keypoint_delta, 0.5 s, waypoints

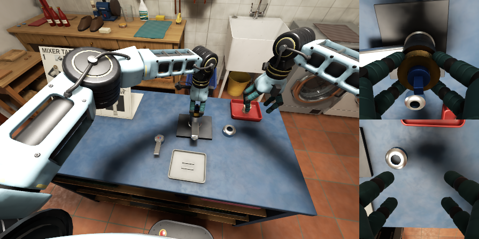R 284 392 380, 0 100 0, 99 0 -11, 57, tips 18 -37 131, 19 37 132, -19 37 131, -19 -36 131. L 72 460 423, 0 100 -1, 17 1 98, 29, tips 20 22 130, 19 -23 131, -19 -21 130, -19 20 130. Base. Head 9 51. Camera 1434, 0 78 63, 100 0 0

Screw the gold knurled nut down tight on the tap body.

R499500500497500500506500499t500500500i500500500m500500500r500500500 L497499499526499456475500544t499472486i500543473m500540475r500462476 B500500500
